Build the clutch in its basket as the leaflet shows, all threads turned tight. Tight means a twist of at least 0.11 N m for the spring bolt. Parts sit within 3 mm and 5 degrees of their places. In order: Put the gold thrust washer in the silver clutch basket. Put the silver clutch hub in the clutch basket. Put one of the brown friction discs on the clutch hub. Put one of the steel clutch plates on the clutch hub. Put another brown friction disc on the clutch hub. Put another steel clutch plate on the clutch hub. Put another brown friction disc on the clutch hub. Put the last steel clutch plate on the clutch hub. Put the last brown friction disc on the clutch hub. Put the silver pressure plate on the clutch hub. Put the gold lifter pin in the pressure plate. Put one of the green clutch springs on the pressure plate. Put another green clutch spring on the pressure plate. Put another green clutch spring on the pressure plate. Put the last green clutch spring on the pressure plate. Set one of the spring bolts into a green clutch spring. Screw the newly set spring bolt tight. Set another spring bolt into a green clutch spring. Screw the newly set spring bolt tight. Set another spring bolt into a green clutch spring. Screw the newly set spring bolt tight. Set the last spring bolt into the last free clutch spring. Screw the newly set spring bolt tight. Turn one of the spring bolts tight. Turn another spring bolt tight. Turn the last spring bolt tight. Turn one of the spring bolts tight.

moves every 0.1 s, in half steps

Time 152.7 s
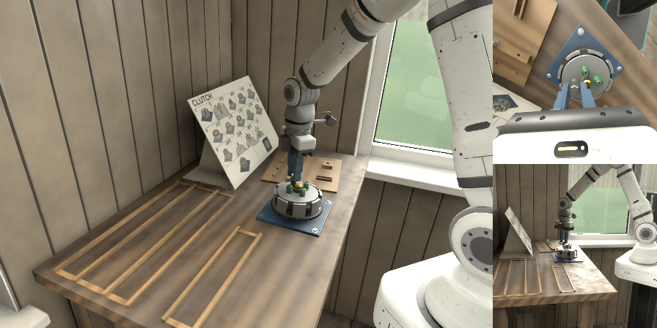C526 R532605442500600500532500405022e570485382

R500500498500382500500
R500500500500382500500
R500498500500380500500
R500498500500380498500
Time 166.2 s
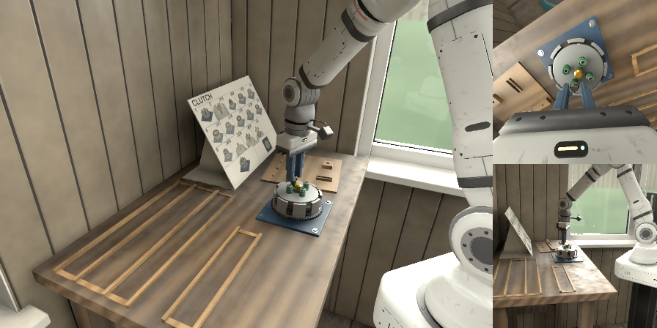C526 R532605442500600500427500432022e570485382

R500500500498406500500
R500500500500382500500
R500500500500382500500
R500500500500382500500
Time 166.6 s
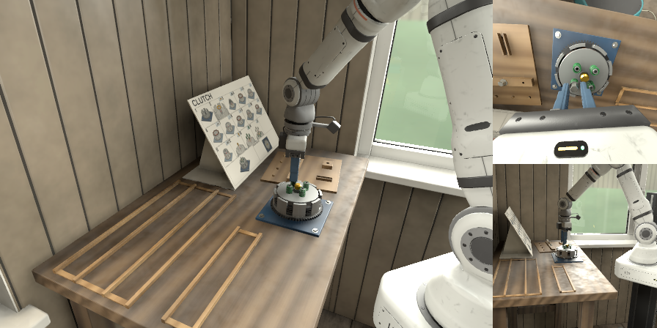C526 R532605442500600500480500402022e570485382

R500500500500382500500
R500500500500382500500
R500498500500380500500
R500500500500380500500
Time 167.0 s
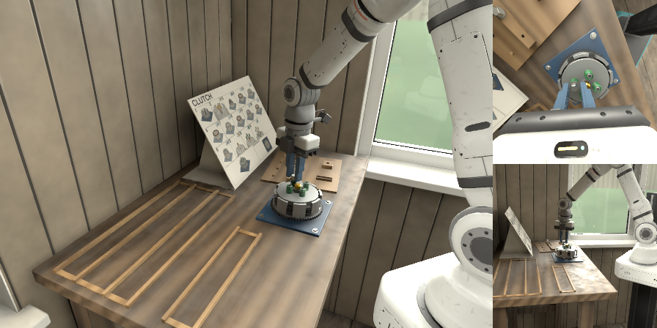C526 R532605442500600500567500426022e570485382

R500500500500382500500
R502500500500382498500
R500500500500382498500
R500500500500380500500
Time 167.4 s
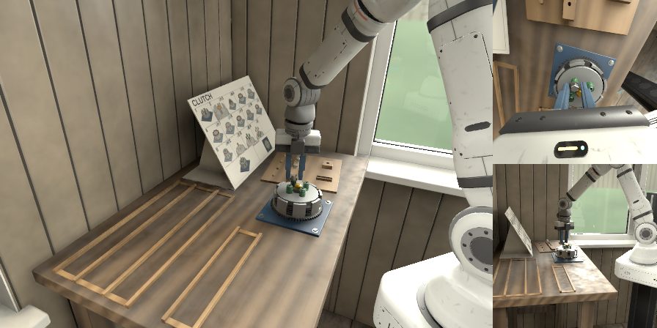C526 R532605442500600500600500500022e570485382

R500500500500380500500
R500498500500382500500
R500498500500382498500
R500500500500382498500
